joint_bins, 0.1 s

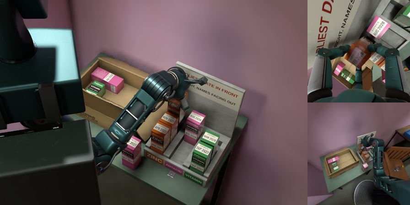R joints 66 12 119 20 -72 163, 327 -402 991, 28 -26 -92, -66 64 -38, 50, tips 0 -32 151, 29 17 152, -30 17 152. Torso joints 722. Camera -524 -100 2002, 63 -17 -76, -22 -98 3

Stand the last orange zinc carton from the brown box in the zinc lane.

128 125 124 129 135 125 61 128 128 128 128 128 128 128 128 128 128
